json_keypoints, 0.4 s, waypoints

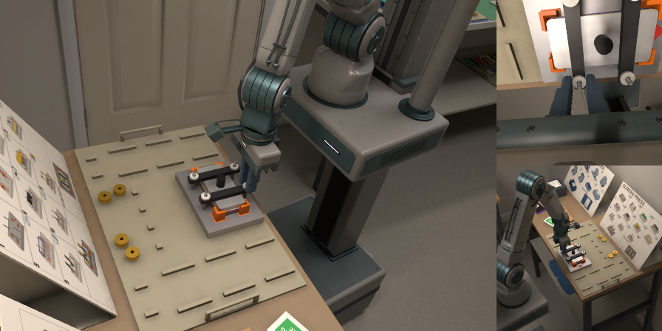R 411 148 74, 0 0 -100, -11 -99 0, 17. Base. Camera 878 689 746, -49 -57 -66, -83 54 14
{"arm": {"points": [411.2, 148.2, 193.6, 413.3, 166.6, 73.6, 409.2, 129.7, 73.6]}, "base": [0.0, 0.0, 0.000]}

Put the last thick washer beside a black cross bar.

{"arm": {"points": [411.2, 148.2, 193.3, 414.3, 174.2, 73.3, 408.5, 122.4, 73.3]}}
